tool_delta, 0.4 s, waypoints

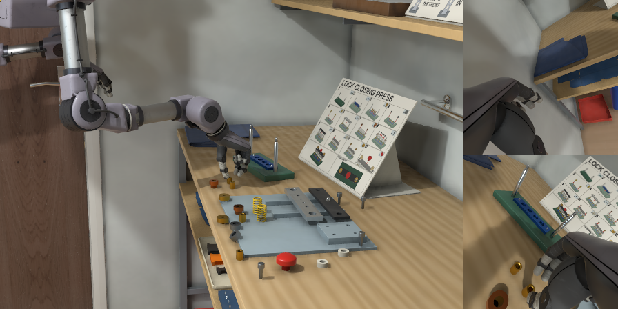R 8 542 1750, 3 100 2, 77 -3 64, 25, tips 15 27 124, 22 67 125, 5 66 126, -11 40 66, -27 37 60. L -478 415 2237, 0 100 0, -82 0 -57, 96, tips 15 12 123, 26 -105 124, 5 -106 125, -16 -106 122, -40 -102 103. Base. Camera 589, 0 27 96, 100 -1 0

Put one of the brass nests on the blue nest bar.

R499499516500500500499t500501500i500499500m500498500r499500500l500500500 Lt500500500 B500500500
